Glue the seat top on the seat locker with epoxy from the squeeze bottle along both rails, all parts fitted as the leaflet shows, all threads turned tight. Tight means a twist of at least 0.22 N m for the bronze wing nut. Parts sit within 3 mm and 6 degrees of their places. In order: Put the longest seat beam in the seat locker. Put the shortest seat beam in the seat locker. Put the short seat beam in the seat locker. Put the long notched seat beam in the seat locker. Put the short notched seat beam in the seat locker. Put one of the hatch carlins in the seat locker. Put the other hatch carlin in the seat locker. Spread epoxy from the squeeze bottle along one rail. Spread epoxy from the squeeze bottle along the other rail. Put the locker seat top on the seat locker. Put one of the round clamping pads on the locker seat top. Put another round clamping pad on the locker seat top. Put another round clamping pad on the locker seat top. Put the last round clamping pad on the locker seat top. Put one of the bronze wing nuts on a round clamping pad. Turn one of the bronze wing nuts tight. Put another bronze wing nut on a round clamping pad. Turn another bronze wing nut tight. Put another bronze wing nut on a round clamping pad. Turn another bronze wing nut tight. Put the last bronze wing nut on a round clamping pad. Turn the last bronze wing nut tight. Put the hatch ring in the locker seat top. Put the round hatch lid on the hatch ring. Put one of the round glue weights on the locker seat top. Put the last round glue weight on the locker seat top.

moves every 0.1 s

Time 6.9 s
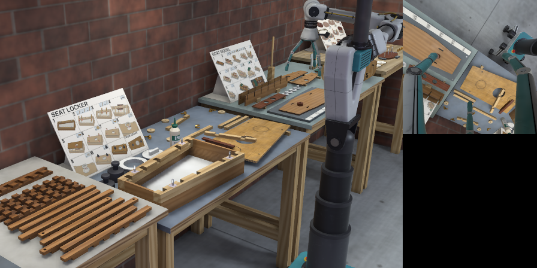C522 R629664872500600500445500416175t500404700i583548700m417548700e712605835

R500498498
R500499498
R499500499501501501500
R497502500501503502500
R494504502502505503500
R491506504503507505500
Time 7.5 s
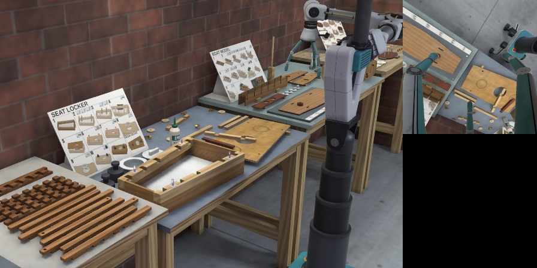C522 R628665872499600501443500418175t500404700i583548700m417548700e712605835

R488508506504509506500
R485509508505511508500e505503497
R482511509505514510500
R479512511506516512500
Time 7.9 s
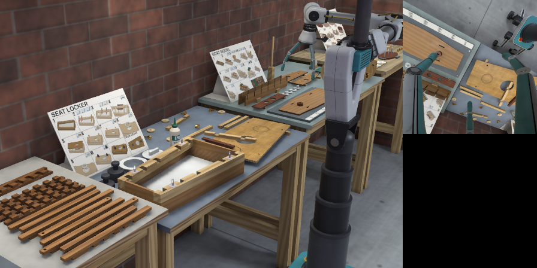C522 R623668875492600506435499424175t500404700i583548700m417548700e713605834

R476514511505517515500e509504494
R473514511505518517500
R470514510505519519500
R468513510504520521500e510504493
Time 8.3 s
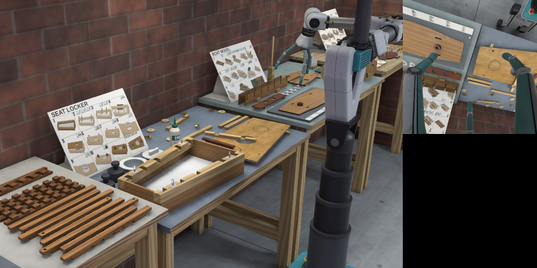C522 R614673880478597513422491438175t500404700i583548700m417548700e715606833

R466512508503520524500e512505491
R464509506502519526500e512507491
R465504507503516528500e514505489
R468496510506512528500e514503488
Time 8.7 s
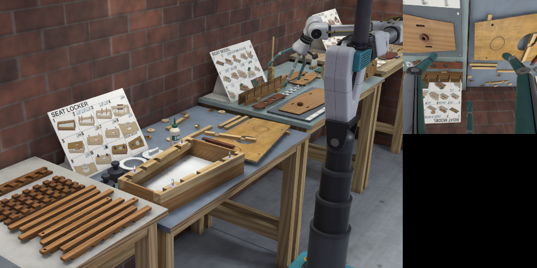C522 R602676883458588523416472454175t500404700i583548700m417548700e717608831

R473487513511506528500e516500485
R479478514516500525500
R484472509521494522500
R487468499523489519500e520493480
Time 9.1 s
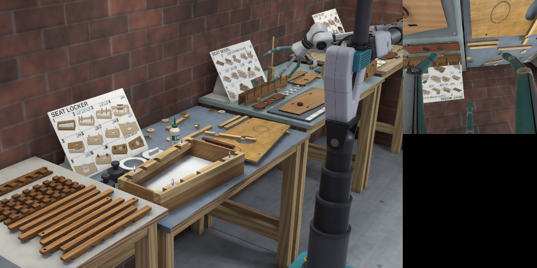C522 R593670889438570535424456452175t500404700i583548700m417548700e722608827

R487468486524483517500e519488480
R486470471524476514500e517485481
R484474460527468510500e512483485
R482480456533459505500
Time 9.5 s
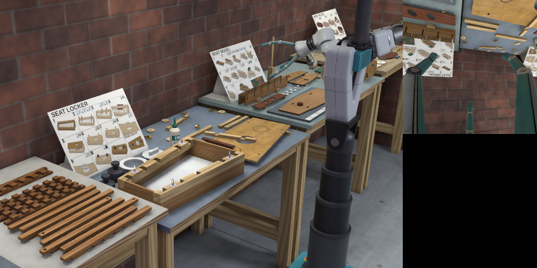C522 R588659884420549536443461427175t500404700i583548700m417548700e727605821

R481487460541452501500
R483494466548447499500
R486500469552444499500e480490519
R492506468552443500500e477493522
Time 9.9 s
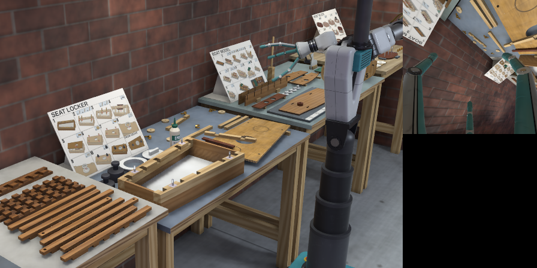C522 R581655871408538510490503401175t500404700i583548700m417548700e725600823

R499509461548443503500e477498522
R507509452538445504500e479504520
R515507443524449501500e482510517
R522505442510457493500e487513513
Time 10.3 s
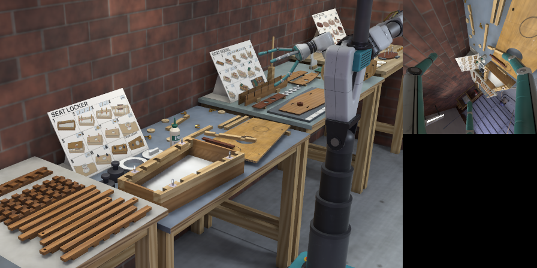C522 R582658856412539473543546422175t500404700i583548700m417548700e719599829

R527504448501467484500e490516510
R530506460497477476500e493517508
R532509474497487470500e494518507
R533513489499495466500e494517507
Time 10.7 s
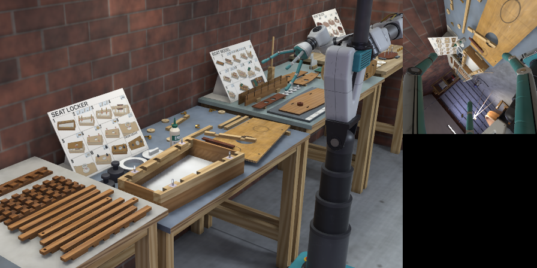C522 R592661841432554450572535440175t500404700i583548700m417548700e717604831

R534515502502501465500e493514507
R535516513505506464500e494513507
R536515522507511465500e494511506
R536512529509515466500e492510507
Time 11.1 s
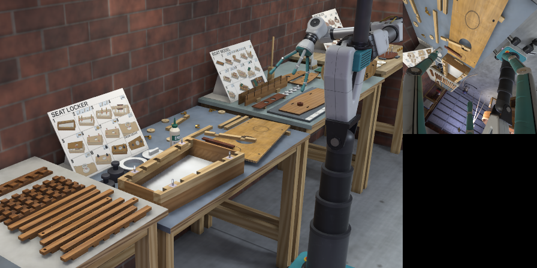C522 R604668843455576454578509438175t500404700i583548700m417548700e715608833

R536509535511519468500e493508506
R534505539512521470500e493506506
R533501540513523473500e493505506
R531498539513523476500e494505506
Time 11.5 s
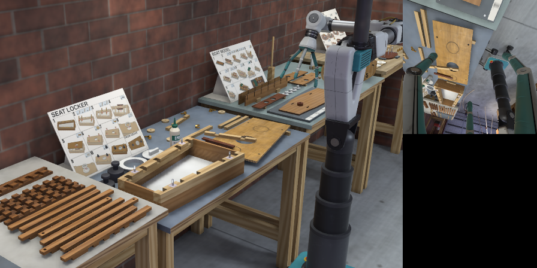C522 R616672856474592471564493423175t500404700i583548700m417548700e713610834

R529494538513523479500e494504505
R527492535512523482500e494502504
R525491532512522484500e495501504
R522490528511520487500e496501504
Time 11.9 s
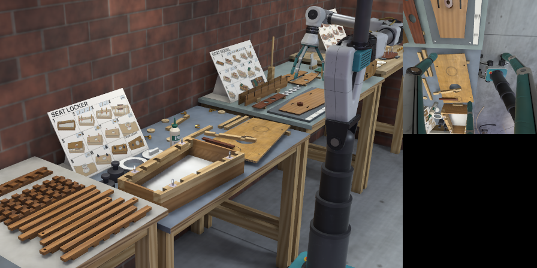C522 R626671869489599487541493409175t500404700i583548700m417548700e712611836

R518490523510517489500e496501503
R515491519508514492500e497501503
R512492514506511494500e498501502
R509494509504508496500
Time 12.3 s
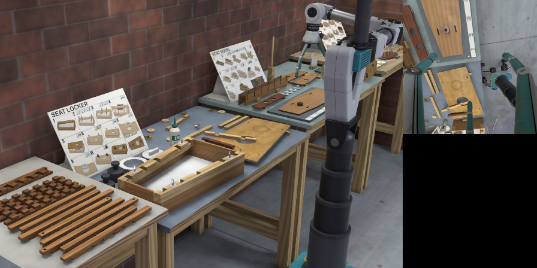C522 R632669877498600497525498403175t500404700i583548700m417548700e711611836

R506496505503505497500
hold
hold
hold
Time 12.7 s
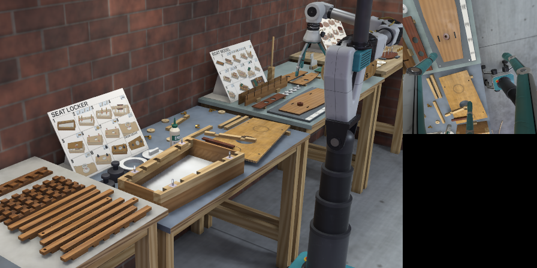C522 R633668878500600500521500402175t500404700i583548700m417548700e710611837

R500498498
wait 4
R500497497
hold
hold
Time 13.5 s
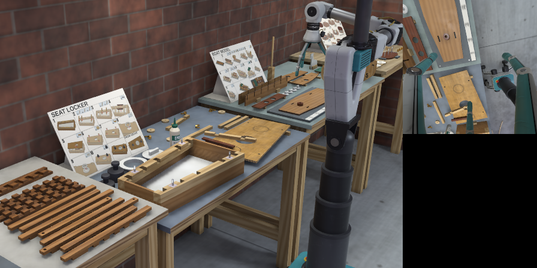C522 R633668878500600500521500402175t500404700i583548700m417548700e710611837

R500498497
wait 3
B500500502
B502500509
B506500520
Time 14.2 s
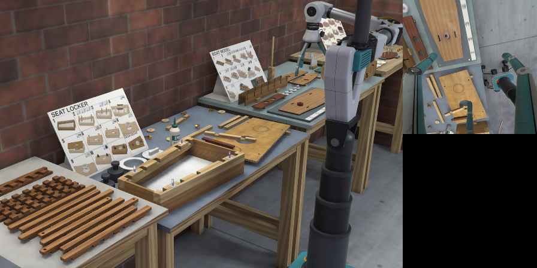C522 R632668878500600500522500402175t500404700i583548700m417548700e709611837

B509499533
B512499545
B515499556
B518500565
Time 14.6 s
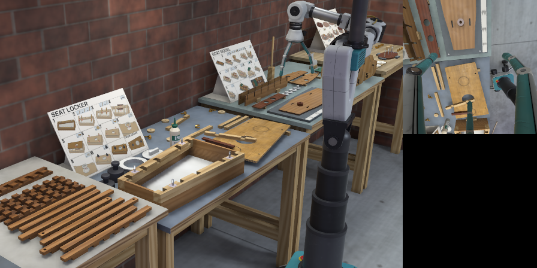C522 R608668879500600500533500406175t500404700i583548700m417548700e690611848

B520500573
B521500578
B522499581
B522499583
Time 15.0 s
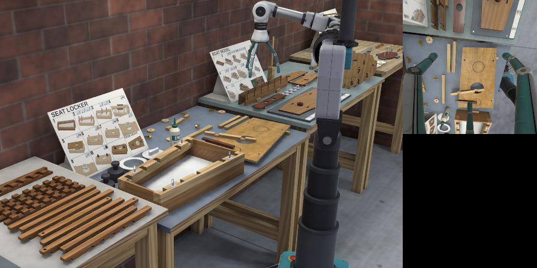C522 R565668874500600500553500415175t500404700i583548700m417548700e652611862

B522499582
B521500578
B520500573
B518500566
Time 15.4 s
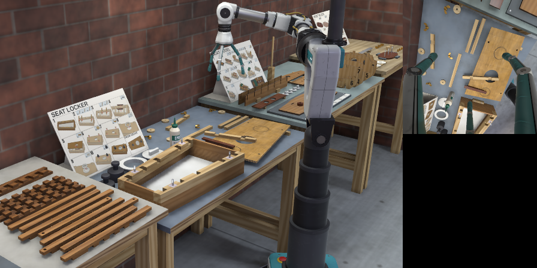C522 R523668860500600500570500429175t500404700i583548700m417548700e611611867

B515499557
B512499547
B509499535
B506500522
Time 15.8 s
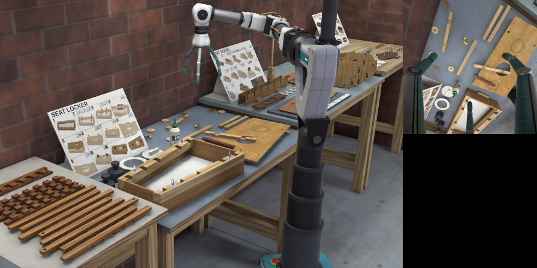C522 R499668846500600500580500440175t500404700i583548700m417548700e585611865

B503500510
hold
hold
hold
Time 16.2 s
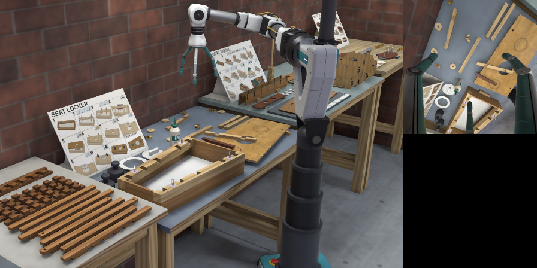C522 R496668844500600500581500441175t500404700i583548700m417548700e582611865

hold
hold
hold
R502500499
R501505499e502503500
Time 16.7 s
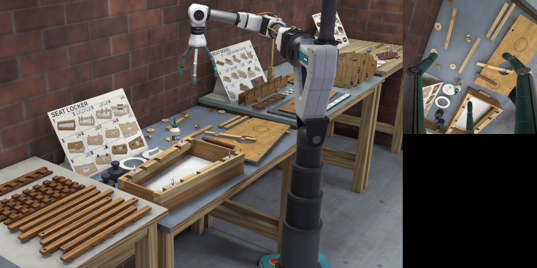C522 R496668844500600500581500441175t500404700i583548700m417548700e582611865

R501512499e503506500
R501519499e503507500
R501516499e503506500
R502511499e503505500
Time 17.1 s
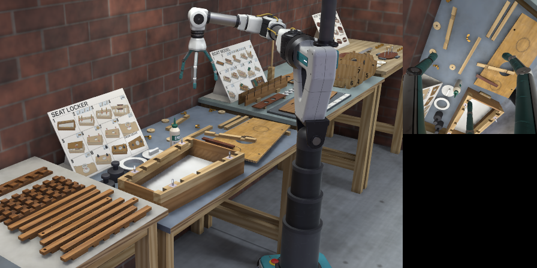C522 R496673844500600500581500441175t500404700i583548700m417548700e582613865

R502505499e502504499
R502504499e502505499
R501508499e501507499
R501512499e501510499
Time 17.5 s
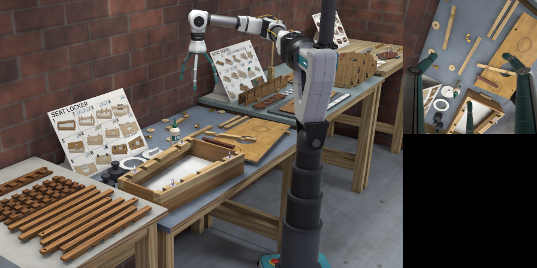C522 R496675844500600500581500441175t500404700i583548700m417548700e582614865

R501516498e501513499
R501520498e501515499
R501522498e500518499
R501526499e500521499
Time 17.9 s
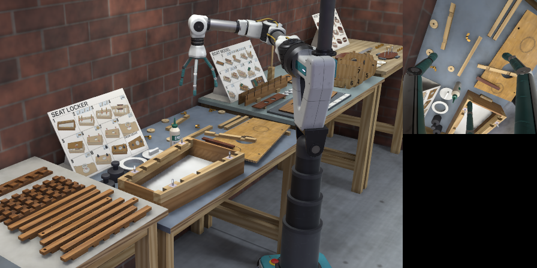C522 R496681844500600500581500441175t500404700i583548700m417548700e583619865

R501527499e500523499
R501530499e501523499
R501531499500500500500e501522499
R501530499e501520499
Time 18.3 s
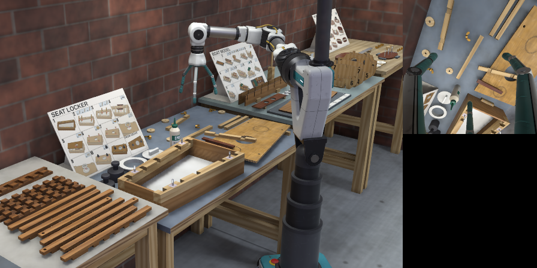C522 R496690844500600500581500441175t500404700i583548700m417548700e583626864

R501527499e501517499
R501523499e500514498
R502523499e501513498
R502523499e502511497
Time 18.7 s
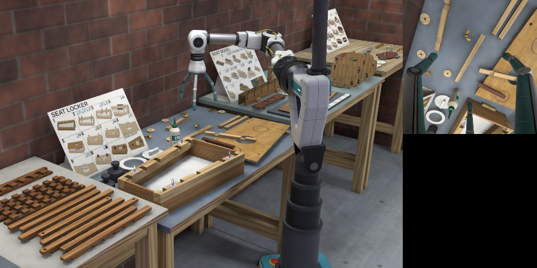C522 R496699844500600500581500441175t500404700i583548700m417548700e583630864

R501521499e502510497
R501514499e502503496
Re502498497
hold
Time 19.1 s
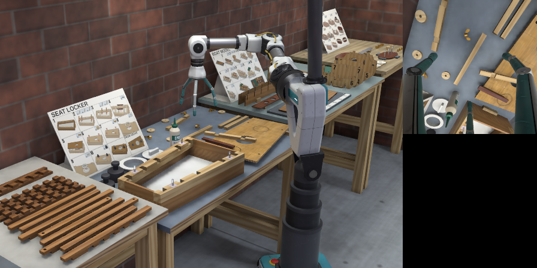C522 R496704844500600500581500441175t500404700i583548700m417548700e584632863

hold
hold
hold
R501515499t500502500i499499500m501499500
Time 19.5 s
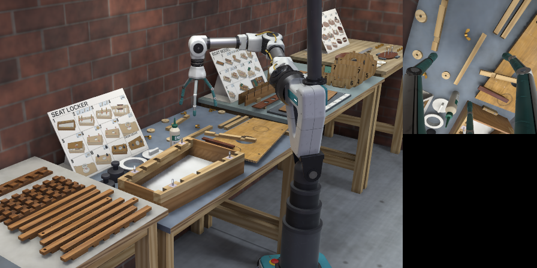C522 R496704844500600500581500441175t500404700i583548700m417548700e584631863

R501531499t500507500i494497500m506496500
R500550499t500512500i490494500m510494500
R499558499t500512500i490494500m510495500
R499553498500500501500t500511500i491495500m510495500
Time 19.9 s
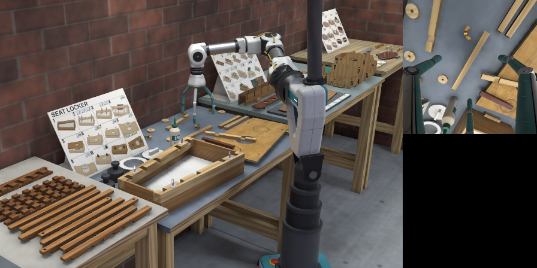C522 R496716844501600500581500441155t500417700i573542700m427542700e583633863

R500541498t500511500i490495500m510495500
R501524498t500511500i491495500m509494500
Rt500511500i491494500m509494500
Rt500511500i491494500m510494500
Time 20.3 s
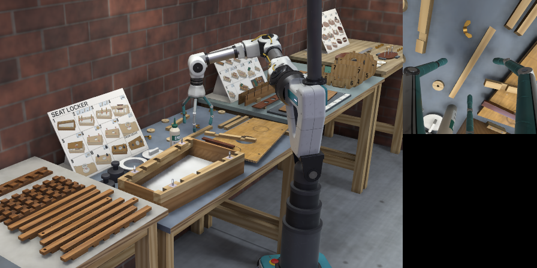C522 R496727844500600500581500441126t500431700i561535700m439535700e581634863

Rt500511500i490494500m510495500
Rt500511500i490495500m510495500
Rt500511500i490495500m510494500
Rt500512500i490494500m510494500
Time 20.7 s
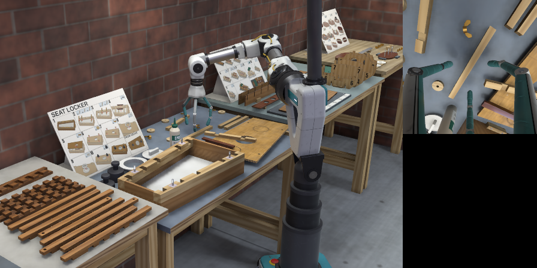C522 R496727844500600500581500441097t500446700i548528700m453528700e581634863

Rt500512500i490494500m510494500
Rt500512500i490494500m510494500
Rt500512500i490494500m510494500
Rt500505500i490494500m510494500
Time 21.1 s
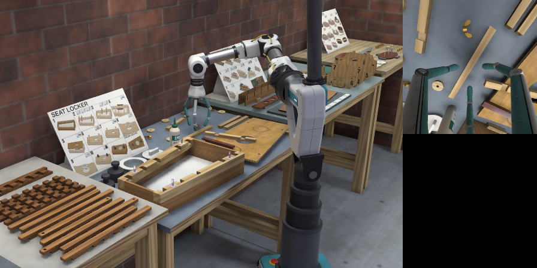C522 R496727844500600500581500441065t500463700i535520700m466520700e581634863

Rt500505500i495497500m505497500
Rm502499499
R501500499t500501500i499499500m501499500
R501504499t500504499i494496499m506497499
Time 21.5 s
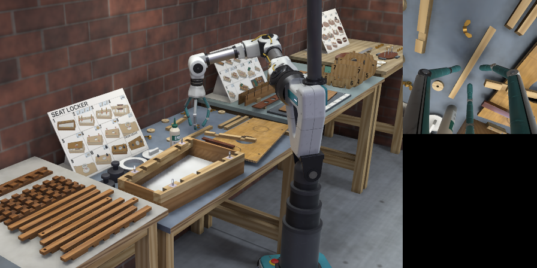C522 R496727844500600500581500441054t500467700i530517700m471517699e581634863

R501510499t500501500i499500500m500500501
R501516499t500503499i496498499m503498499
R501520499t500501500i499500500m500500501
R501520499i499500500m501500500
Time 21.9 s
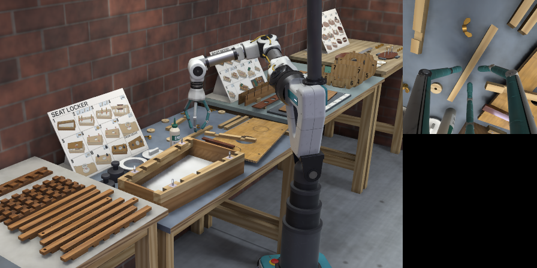C522 R496732844500600500581500441046t500470699i525515699m474515699e580635863

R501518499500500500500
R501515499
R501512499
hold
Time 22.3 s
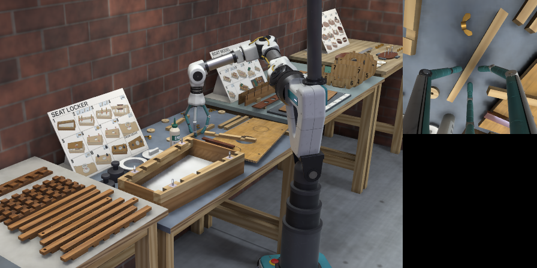C522 R496737844500600500581500441047t500470699i526515699m474515700e579636863

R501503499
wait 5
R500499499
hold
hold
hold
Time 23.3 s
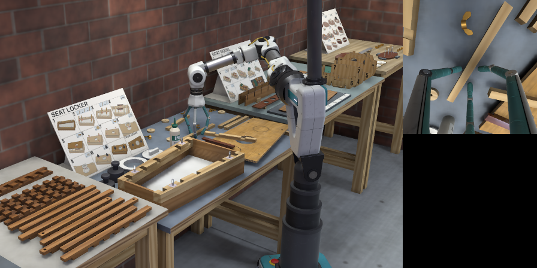C522 R496738844500600500581500441047t500470699i526515699m474515700e578637863

R501494499
R501488499
R501480499
R501473500t500498500i502501500m498501500
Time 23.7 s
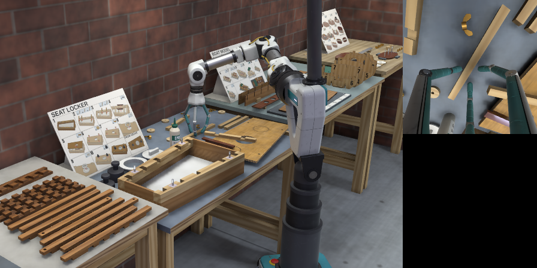C522 R496735844500600500581500441047t500470699i526515699m474515700e579636863

R504464504
R507460510t500498500i502501500m498501500e514489499
R511472517
R513491520
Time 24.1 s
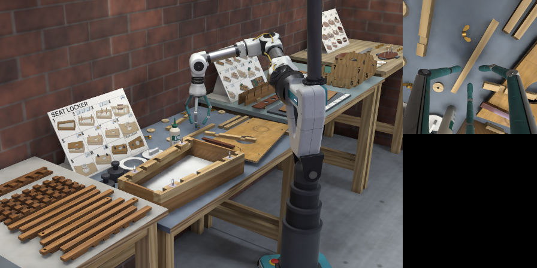C522 R498725847500600500581500441052t500468699i528516699m472516700e583632863

R511503516
R506505510
R503502504
hold
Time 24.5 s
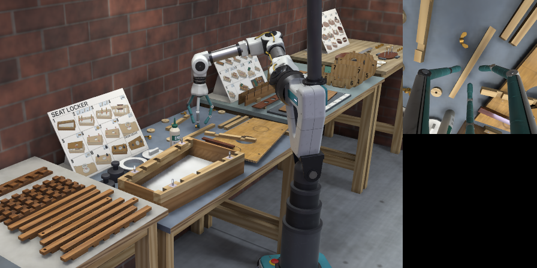C522 R499727851500600500581500441052t500468699i528516699m472516700e585631863

hold
hold
R501503498i499499500m501499500
R501508498t500501500
R501516498t500505499i494496499m506496499
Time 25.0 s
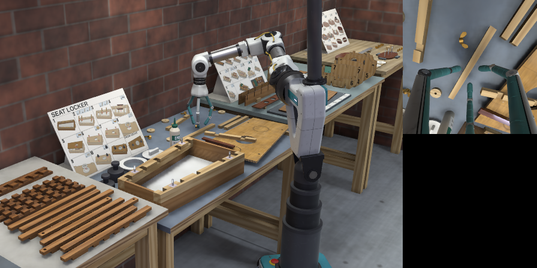C522 R499729851500600500581500441050t500469699i527516699m473516700e585631863

R501521498t500502500i499499500m501499500
R501522498t500504500i495497499m506497499
R501520498t500498501i502501501m498501501
R501516499m498501500
